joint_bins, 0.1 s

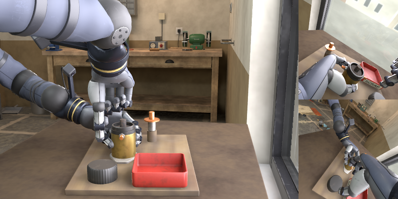R joints 96 59 -103 100 124 -54 -51, 499 -197 112, -4 6 -100, 18 98 5, 48, tips 15 4 124, 15 90 125, 6 43 74, -10 40 66, -22 39 60. L joints 45 23 -75 102 -7 -44 136, 553 -98 47, 25 -86 -44, -96 -28 0, 44, tips 15 -13 124, 24 -72 126, 7 -73 126, -10 -43 56, -22 -42 51. Torso joints 655. Base. Camera 455 -841 294, 20 96 -20, 98 -21 -1

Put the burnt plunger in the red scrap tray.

135 130 122 134 124 141 154 83 128 131 128 128 125 128 128 128 128 128 128 128 128 128 128 128 128 128 128 128 128 128 78 128 128 128 128 128 128 128 128 128 128 128 128 128 128 128 127 128 128 128
